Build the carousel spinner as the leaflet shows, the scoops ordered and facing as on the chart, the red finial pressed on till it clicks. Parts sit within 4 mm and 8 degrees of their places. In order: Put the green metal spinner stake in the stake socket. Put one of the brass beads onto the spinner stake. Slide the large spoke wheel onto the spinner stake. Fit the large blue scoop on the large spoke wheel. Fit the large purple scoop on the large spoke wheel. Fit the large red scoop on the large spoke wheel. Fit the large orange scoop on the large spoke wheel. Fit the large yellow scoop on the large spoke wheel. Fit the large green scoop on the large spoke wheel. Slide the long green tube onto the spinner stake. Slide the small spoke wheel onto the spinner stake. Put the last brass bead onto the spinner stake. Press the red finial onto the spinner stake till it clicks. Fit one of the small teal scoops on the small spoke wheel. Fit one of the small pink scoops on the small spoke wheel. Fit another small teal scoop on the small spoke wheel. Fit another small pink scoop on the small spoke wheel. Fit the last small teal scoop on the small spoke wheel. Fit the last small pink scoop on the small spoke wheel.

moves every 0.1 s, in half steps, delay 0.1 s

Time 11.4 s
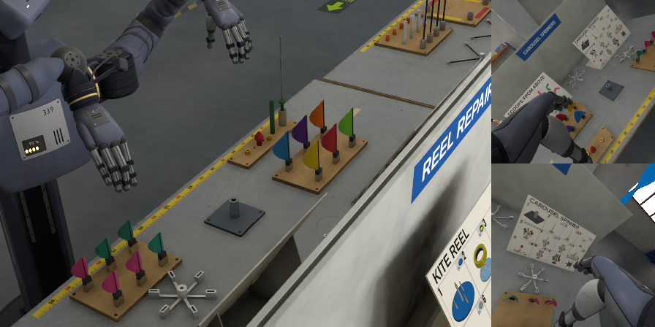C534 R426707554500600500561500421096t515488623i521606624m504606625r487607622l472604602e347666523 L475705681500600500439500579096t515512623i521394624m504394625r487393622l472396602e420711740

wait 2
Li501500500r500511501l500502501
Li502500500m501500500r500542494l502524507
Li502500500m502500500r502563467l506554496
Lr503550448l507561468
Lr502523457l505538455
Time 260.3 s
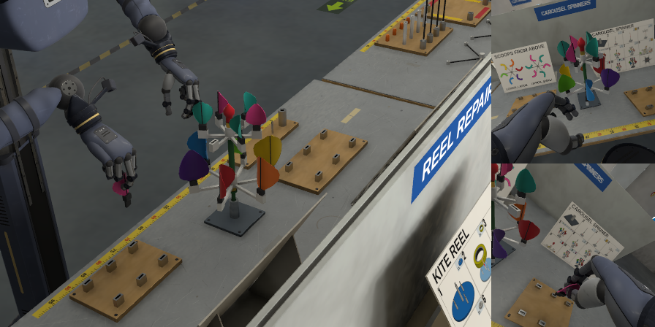C534 R427725572503600498582496443000t515541624i524550625m506552625r490543556l478541551e342689536 L445736660484591461408500540033t515477625i523430625m506429625r490459566l478461560e392656748

R573448555e593540571
R577450555498500498500e597530571
R577454555498500498500e597518569
R573458553e591510563
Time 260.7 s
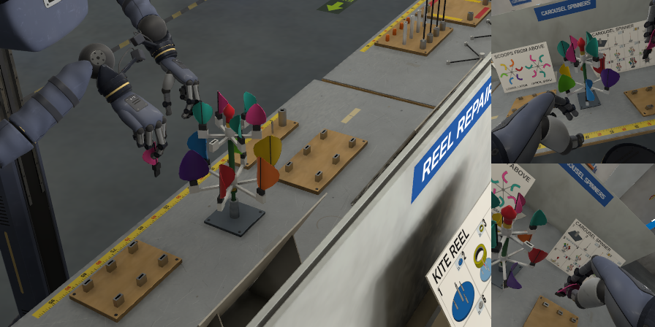C534 R443714584504600497582495443000t515541624i524550625m506552625r490543556l478541551e362697551 L445736660484591461408500540033t515477625i523430625m506429625r490459566l478461560e392656749

R569462551500500498500e585502559
R571464553500500496500e583494559
R573468553e581486553
R563480547e578480529
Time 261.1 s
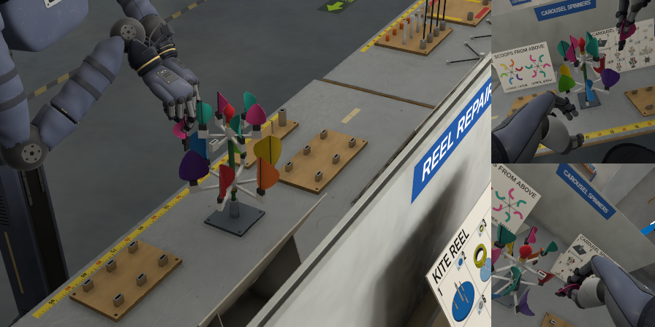C534 R459706595506600497582494443000t515541624i524550625m506552625r490543556l478541551e382698565 L445736660484591461408500540033t515477625i523430625m506429625r490459566l478461560e392656749

R548496537500500498500e568478501
R532506522e546484489
R516510510e522492490
Re508498492
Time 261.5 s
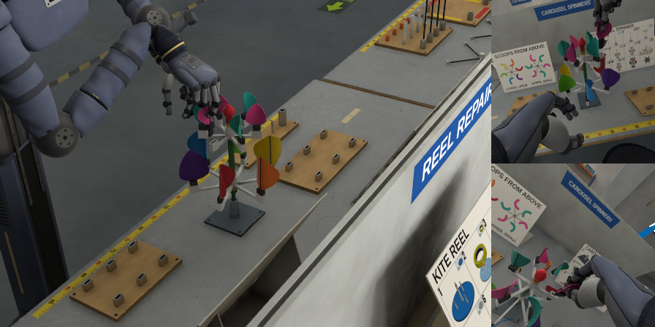C534 R470704603506600496582492443000t515541624i524550625m506552625r490543556l478541551e396694567 L446736660484591461408500540033t515477625i523430625m506429625r490459566l478461560e392656748

hold
Rt503516494i497491496m500494497
hold
hold
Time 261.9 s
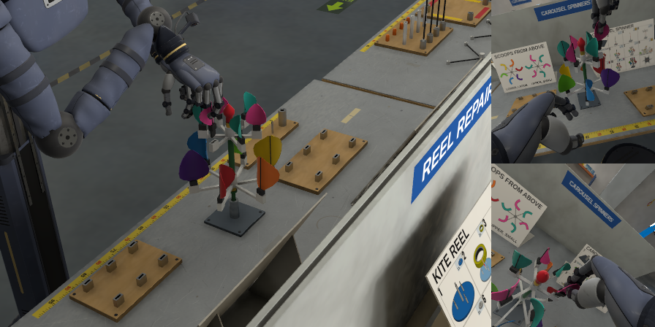C534 R471705604507600496582492443000t515541624i524550625m506552625r490543556l478541551e397693566 L445736660484591461408500540033t515477625i523430625m506429625r490459566l478461560e392656749

R500504498498504500500
R500506498498508500500e510494496
R500508500498510502500e514492494
R502512498498510502500e512494496
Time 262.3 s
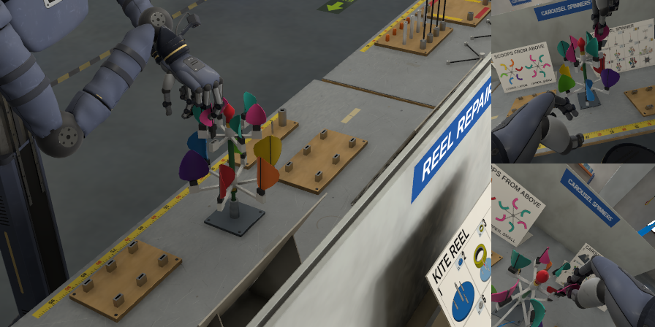C534 R471705604507600495580492441000t515541624i524550625m507552625r490543556l478541551e398693566 L445736660484591461408500540033t515477625i523430625m506429625r490459566l478461560e392656749

R502514498500508500500e504500500
R500516498500504500500e498502498
R498518498
R498522500
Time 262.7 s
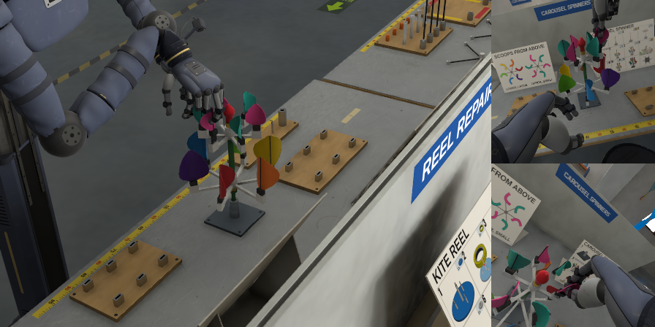C534 R471708603506600494577492437000t515541624i524550625m507552625r490543556l478541551e399693566 L445736660484591461408500540033t515477625i523430625m506429625r490459566l478461560e392656749

R500526500
R500530500e482508508
Re482508508
hold
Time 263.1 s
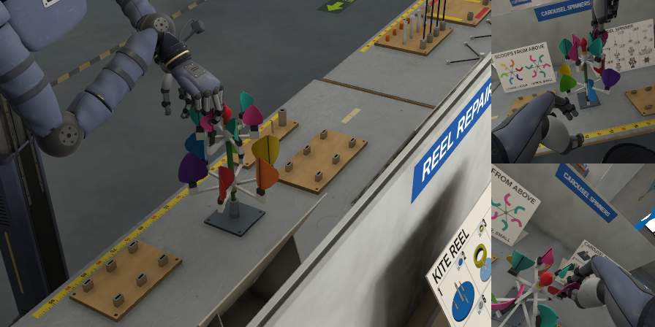C534 R471709604507600495577491437000t515542624i524550625m507552624r490543556l478541551e398693566 L445736660484591461408501540033t515477625i523430625m506429625r490459566l478461560e392656748

R500528496
hold
hold
R498522496
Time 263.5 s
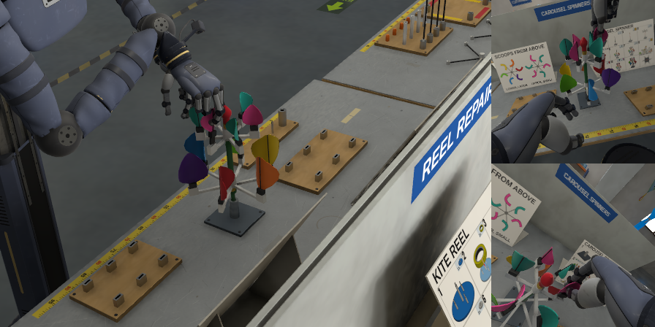C534 R471709604507600495577491437000t515542624i524550625m507552624r490543556l478541551e397693567 L445736660484591461408501540033t515477625i523430625m506429625r490459566l478461560e392656748

R498516498
R500504498e508496492
R500492498e516494490
R502486498e516492492
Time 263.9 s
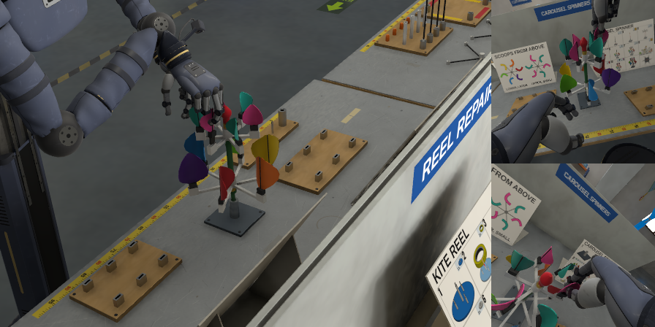C534 R471709604506600494577492437000t515541624i524550625m507552624r490543556l478541551e398693566 L445736660484591461408500540033t515477625i523430625m506429625r490459566l478461560e392656748

R500484500e516492494
R498490500e510494494
Rt502516494i497492497m499493496
hold
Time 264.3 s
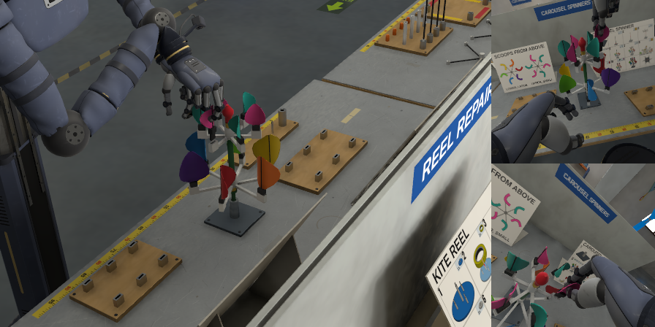C534 R471706603506600494577492437000t515541624i524550625m507552625r490543556l478541551e401692565 L445736660484591461408500540033t515477625i523430625m506429625r490459566l478461560e392656749

hold
R500502498500502498500
R498502498500502496500
R496502500500502494500
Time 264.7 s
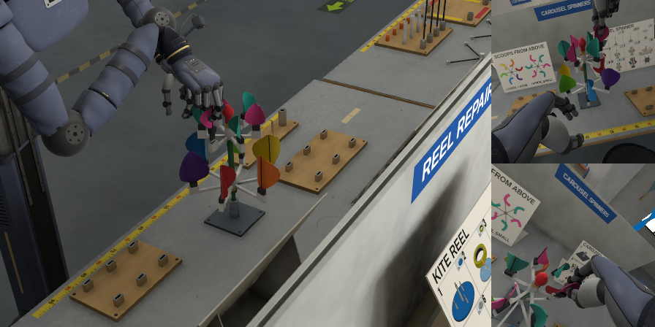C534 R471706603506600494577492436000t515541624i524550626m507552625r490543556l478541551e401692564 L445736660484591461408500540033t515477625i523430625m506429625r490459566l478461560e392656749

R496502500500502494500
R498502498500502496500
hold
R500500500
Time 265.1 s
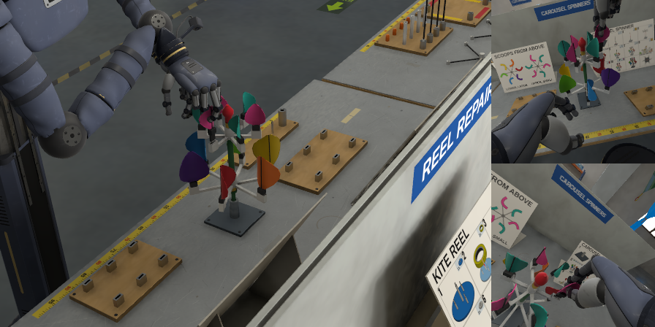C534 R470707603510599494575489435000t515541624i524550626m507552625r490543556l478541551e400692564 L445736660484591461408500540033t515477625i523430625m506429625r490459566l478461560e392656749

hold
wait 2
R498500500502500498500
R498500500504500498500
hold
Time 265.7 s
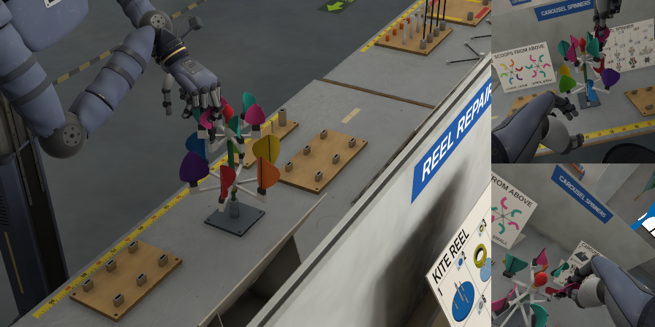C534 R470706603510599495575489435000t515541624i524550626m507552625r490543556l478541551e399692564 L445736660484591461408500540033t515477625i523430625m506429625r490459566l478461560e392656749

hold
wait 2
R500502500
R500504500
R500508500500500498500
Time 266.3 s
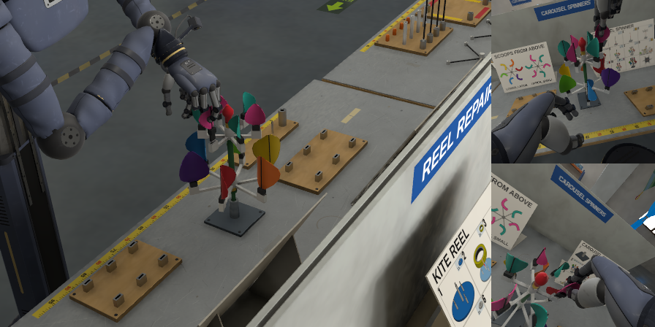C534 R470707603511599496575489435000t515541624i524550626m507552625r490543556l478541551e399693564 L445736660484591461408500540033t515477625i523430625m506429625r490459566l478461560e392656749

R500512500
R500518500
R500520500
R500520500
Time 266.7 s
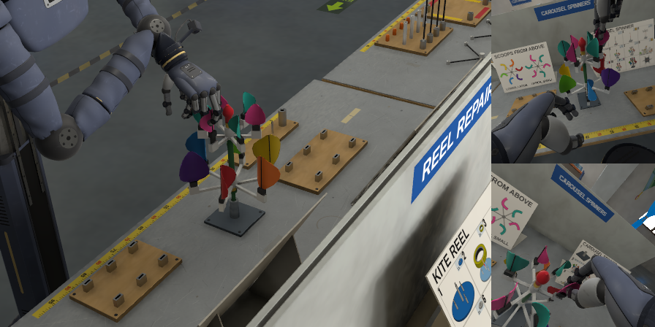C534 R470709603511599496575489435000t515541624i524550626m507552625r490543556l478541551e398693563 L445736660484591461408500540033t515477625i523430625m506429625r490459566l478461560e392656749

R500514498
R500508498
hold
hold
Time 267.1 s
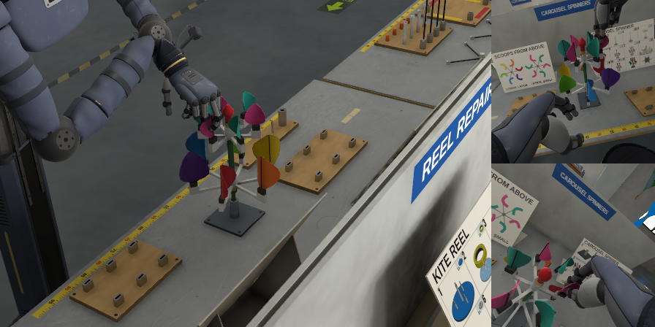C534 R470712603512599496575488435000t515541624i524550626m507552625r490543556l478541551e396694563 L445736660484591461408500540033t515477625i523430625m506429625r490459566l478461560e392656749

hold
Rt501508497i499496498m499496498 L504496508t500508500i500492500m500492500
R498498500t500499500i500499500m500499500 L506492516t500516500i500483500m500484500
R498494500t500498500i500502500m500501500 L512486532t500517500i500483500m500483500
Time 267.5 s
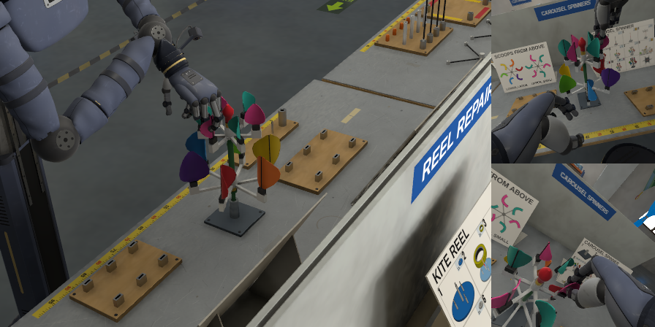C534 R470712603512599496575488435000t515541624i524550625m507552625r490543556l478541551e396694563 L446735661484591461408500540036t515479625i523428625m506427625r490459566l478461560e392655749

R498488500t500500499i500501500 L519478548
R498474502t500499500i500502500m500502500 L523474558
R498460500t500499500i500502499m500503500 L523474558m500499500
R498450486t501488500i500516500m500512500r500499502l500499501 L516480542
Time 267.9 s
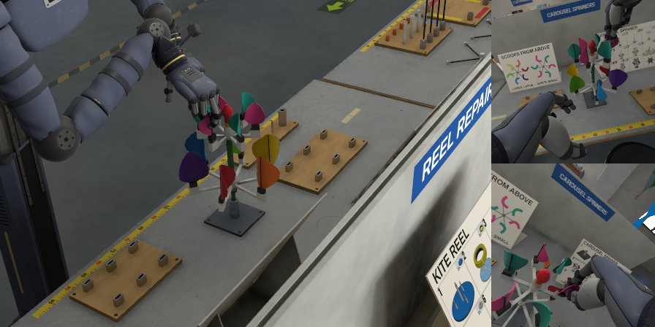C534 R470710603512599496575488435000t514538624i524550625m507554625r490543556l478541551e397693563 L449731670484591461408500540069t515495625i523411625m506411625r490459566l478461560e398644754

R500448470t501479500i500526498m500519500r500498506l501498505e518490480 L508488524
R503458446t501474500i500530500m500523500r500499504l500499504e514490464 L504496510
R507470428t500476500i500523500m500524500r500499503l500499503e503492452
R511480416t500485500i500515500m499517500r500498504l500500502e493494444 L500500498
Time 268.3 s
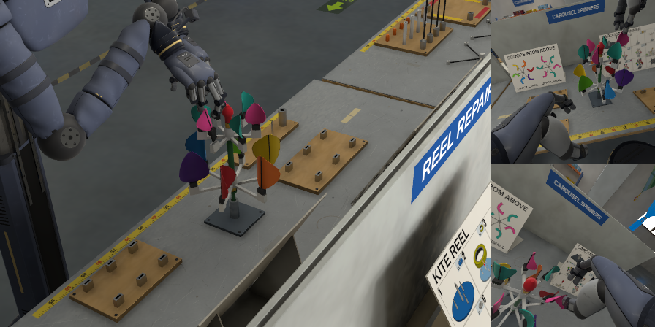C534 R470699597512599496575488435039t515519624i524574625m507572625r490541560l478540555e400692560 L452728677484591461408500540070t515496625i523411625m506411625r490459566l478461560e401636757

R513486414e487492440
R513490418l501500502
R513492426500500500500r500500502
R509496448l500500502
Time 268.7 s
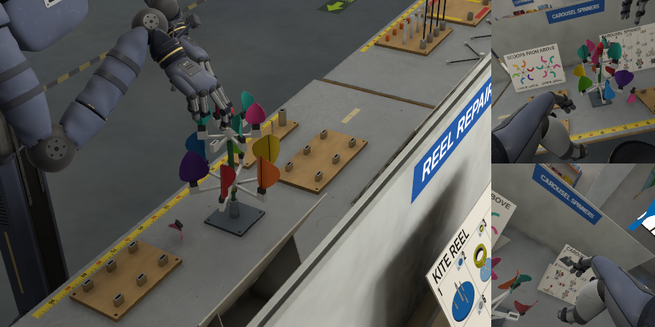C534 R472696579511599496575489435070t515504624i524589625m506589625r490539564l478540557e398690547 L452728676484591461408500540070t515496625i523411625m506411625r490459566l478461560e401636757

R506498470r500501501l500500502
R502500488r500501501
hold
hold
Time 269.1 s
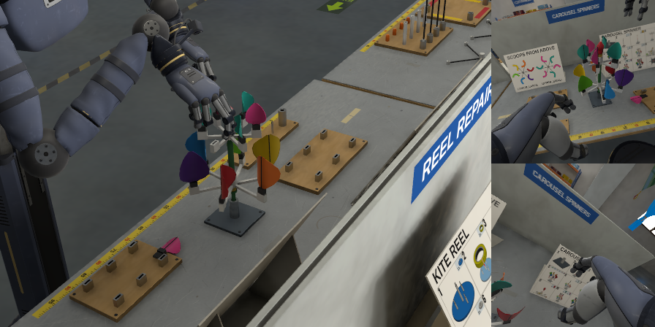C534 R474695571511599496575489435070t515504624i524589625m506589625r490540566l478539559e396689543 L452728676484591461408500540070t515496625i523411625m506411625r490459566l478461560e401636757

hold
Rt500499500i499503501m500495499
Rt500494500i496508501m499475490
Rt500488500i494512500m499461472
Rt500486499i494512498m500463458
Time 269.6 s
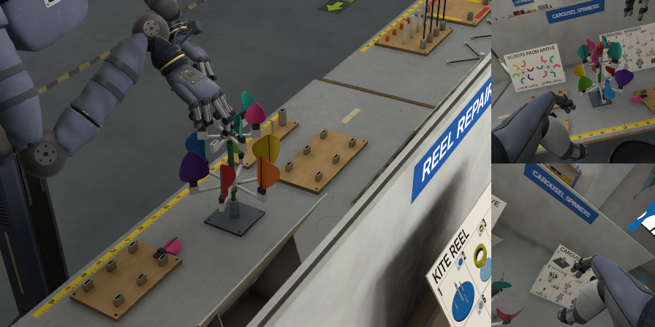C534 R474695571511599496575489435069t515502624i523593626m506580622r490540566l478539559e396689543 L452728676484591461408500540070t515496625i523411625m506411625r490459566l478461560e401636757

Rt500490498i495508498m501480466
hold
Rm501498493
Rm500500495
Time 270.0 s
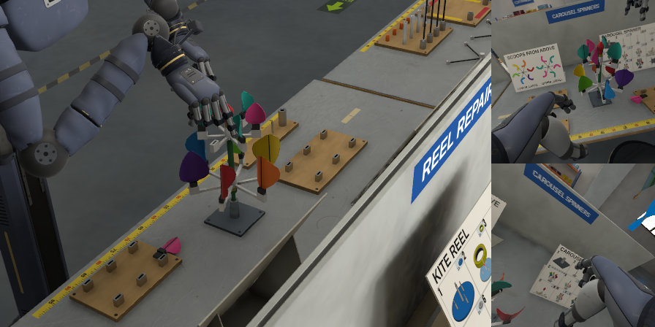C534 R474695571511599496575489435071t515488623i516606624m506544580r490540566l478539559e396689543 L452728676484591461408500540070t515496625i523411625m506411625r490459566l478461560e401636757

Rm500500495
R502496504e506496494
R506492512502496496500m500500499e514490488
R512488524504492494500e524482480
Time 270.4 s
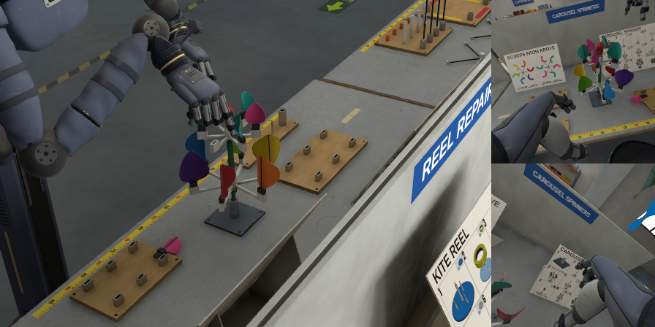C534 R474695572512599496575489435072t515488623i515606624m506543574r490540566l478539559e396689542 L452728676484591461408500540070t515496625i523411625m506411625r490459566l478461560e401636757

R514484538504490492500e536472476
R516480544504488492500e546460467
R515484546504486492500e552450459
R508490542504486494500e556440455
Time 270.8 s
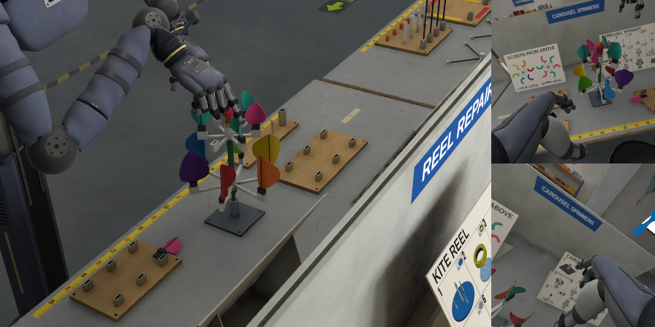C534 R477692579517598499579486440072t515488623i515606624m506543574r490540566l478539559e404683537 L452728676484591461408500540070t515496625i523411625m506411625r490459566l478461560e401636757

R502498532504488498500e553430451
R496506518504492502500e551420451
R492514500500498504500e545416451
R490518482498504506500e540414456
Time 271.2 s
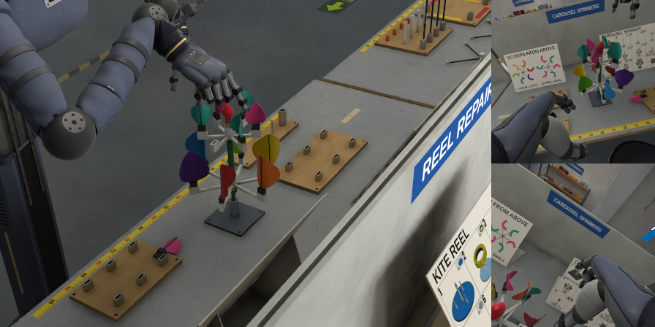C534 R478691586520598503583485447072t515488623i515606624m506543574r490540566l478539559e415668527 L452728676484591461408500540070t515496625i523411625m506411625r490459566l478461560e401636757

R488518466498510508500e530416460
R487518454496512510500e522420464
R489514450496514508500e516428470
R491510454496514506500e510442478
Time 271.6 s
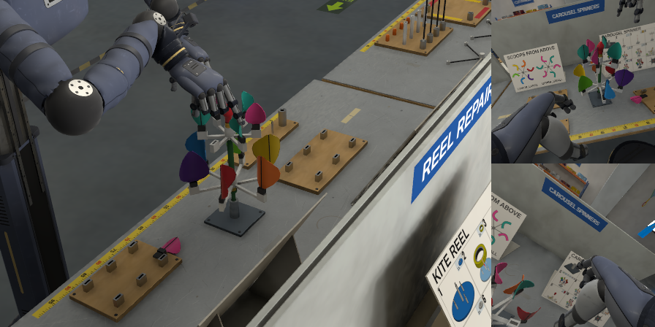C534 R476696580515599500581487442072t515488623i515606624m506543574r490540566l478539559e422650518 L452728676484591461408500540070t515496625i523411625m506411625r490459566l478461560e401636757

R492506462496512506500e506456484
R494504474498508504500e504470492
R498502488
hold
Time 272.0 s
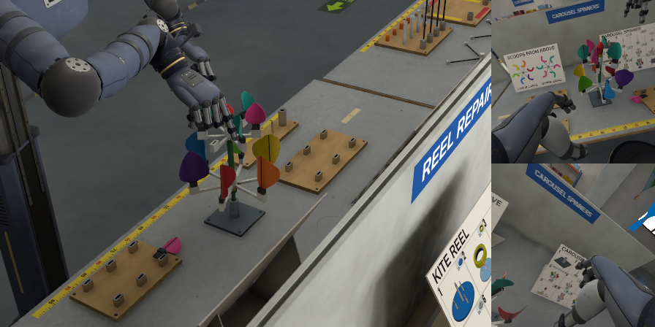C534 R474697572511599496576489436072t515488623i515606624m506543574r490540566l478539559e423640514 L452728676484591461408500540070t515496625i523411625m506411625r490459566l478461560e401636757

hold
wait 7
R500500500500502500500
hold
hold
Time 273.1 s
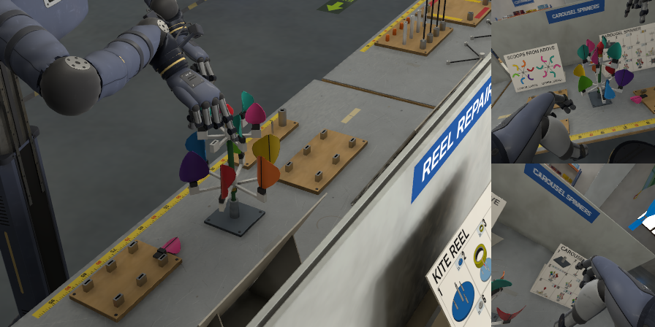C534 R474697571511599496575489435072t515488623i515606624m506543574r490540566l478539559e423640514 L452728676484591461408500540070t515496625i523411625m506411625r490459566l478461560e401636757

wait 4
Re510476500
Re520454504
Re522446506
Re516462508
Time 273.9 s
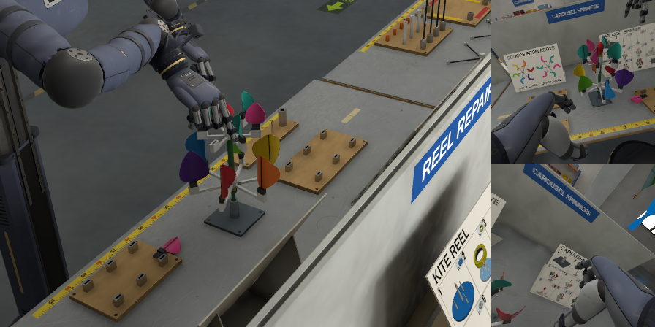C534 R474697571511599496575489435072t515488623i515606624m506543574r490540566l478539559e425636514 L452728676484591461408500540070t515496625i523411625m506411625r490459566l478461560e401636757

hold
hold
hold
hold
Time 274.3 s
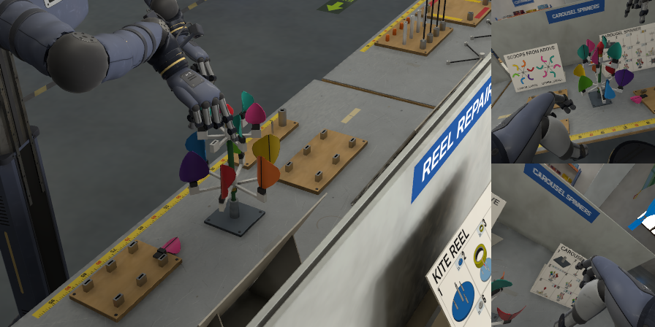C534 R474697571511599496575489435072t515488623i515606624m506543574r490540566l478539559e427631515 L452728676484591461408500540070t515496625i523411625m506411625r490459566l478461560e401636757

hold
hold
hold
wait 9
R500500500500498500500e490518492
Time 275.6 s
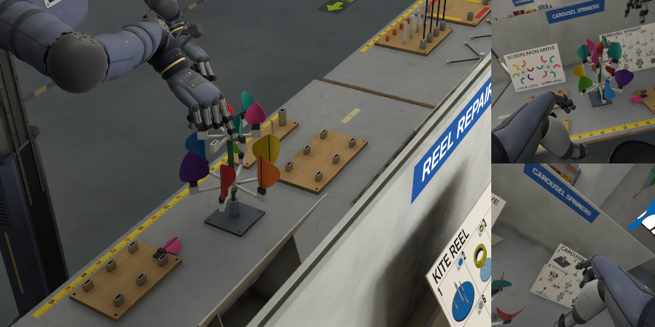C534 R474697571511599496575489435072t515488623i515606624m506543574r490540566l478539559e427631515 L452728676484591461408500540070t515496625i523411625m506411625r490459566l478461560e401636757

Re488524492
hold
hold
hold
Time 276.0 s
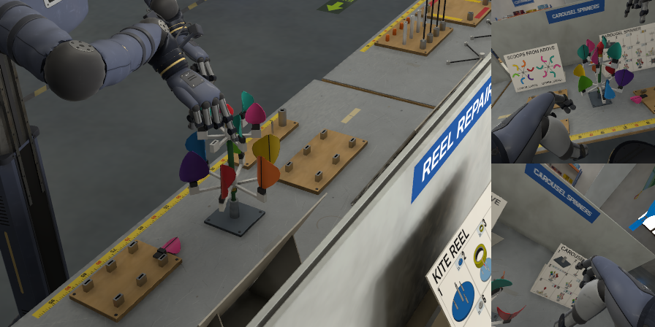C534 R474697571511599496576489436072t515488623i515606624m506543574r490540566l478539559e426634514 L452728676484591461408500540070t515496625i523411625m506411625r490459566l478461560e401636757

R500500500
hold
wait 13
Re496508498
Re492520498
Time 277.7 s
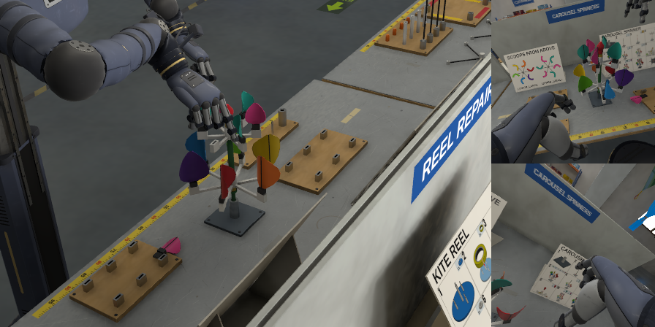C534 R474697571511599496576489436072t515488623i515606624m506543574r490540566l478539559e426634514 L452728676484591461408500540070t515496625i523411625m506411625r490459566l478461560e401636757

Re490524498
hold
Re496510500
hold
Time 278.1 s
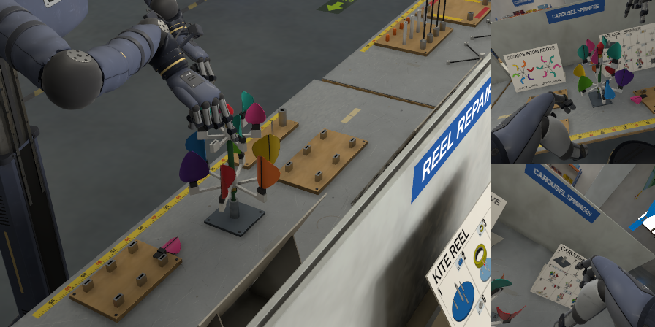C534 R474697571511599496576489436072t515488623i515606624m506543574r490540566l478539559e424637514 L452728676484591461408500540070t515496625i523411625m506411625r490459566l478461560e401636757

hold
hold
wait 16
Re508480502
Re518458506
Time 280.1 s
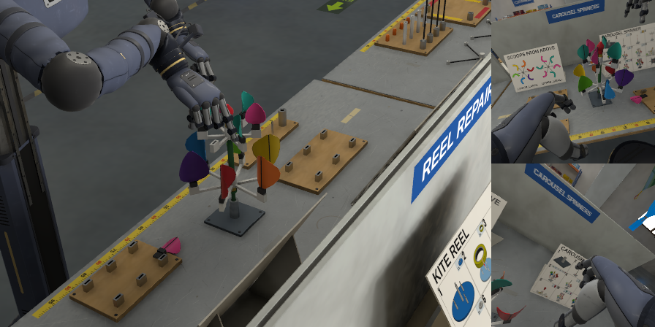C534 R474697571511599496576489435072t515488623i515606624m506543574r490540566l478539559e424638514 L452728676484591461408500540070t515496625i523411625m506411625r490459566l478461560e401636757

Re520450506
Re516460508
hold
hold
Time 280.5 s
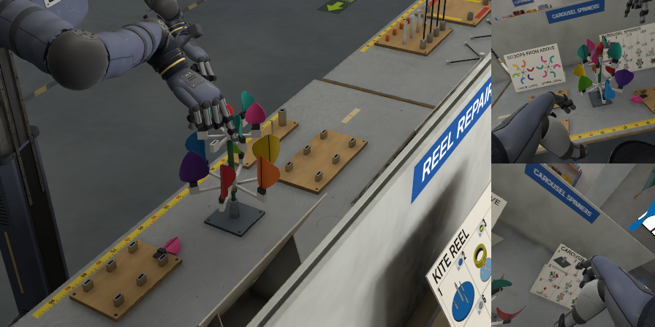C534 R474697571511599496576489436072t515488623i515606624m506543574r490540566l478539559e428629515 L452728676484591461408500540070t515496625i523411625m506411625r490459566l478461560e401636757

hold
hold
hold
hold
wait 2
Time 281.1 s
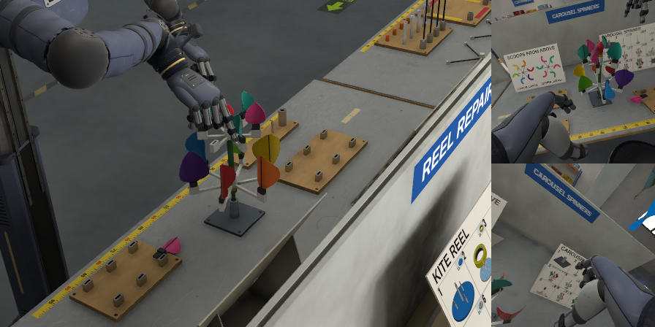C534 R474697571511599496576489435072t515488623i515606624m506543574r490540566l478539559e428629515 L452728676484591461408500540070t515496625i523411625m506411625r490459566l478461560e401636757

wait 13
Re494518498
Re490528496
hold
hold
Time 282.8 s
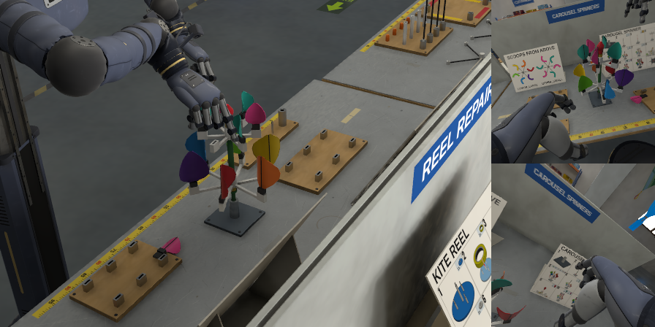C534 R474697571511599496576489435072t515488623i515606624m506543574r490540566l478539559e426632515 L452728676484591461408500540070t515496625i523411625m506411625r490459566l478461560e401636757

hold
hold
hold
R500500500
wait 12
Re494516498
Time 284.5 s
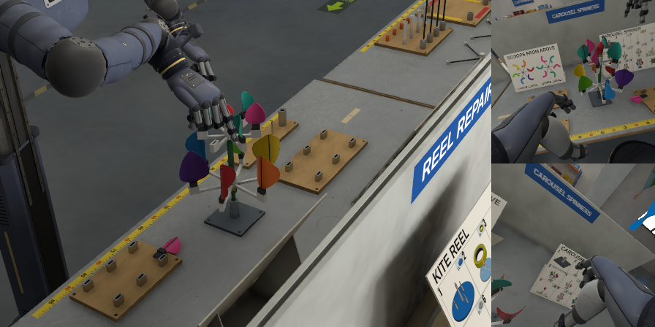C534 R474697571511599496576489436072t515488623i515606624m506543574r490540566l478539559e426632515 L452728676484591461408500540070t515496625i523411625m506411625r490459566l478461560e401636757

Re488528496
hold
Re494512498
hold
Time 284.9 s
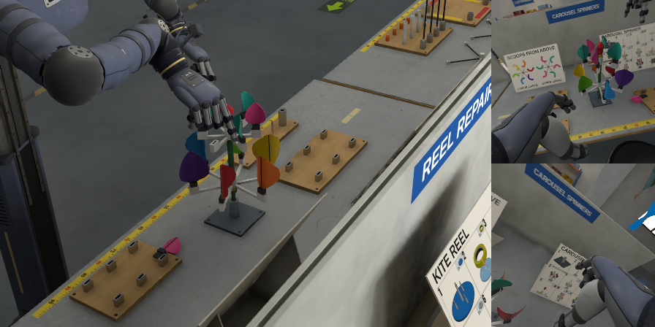C534 R474697571511599496576489436072t515488623i515606624m506543574r490540566l478539559e425636514 L452728676484591461408500540070t515496625i523411625m506411625r490459566l478461560e401636757

hold
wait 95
Rt500502501i500499500
Rt500515502i500491502
R498502500t500517502i500486502
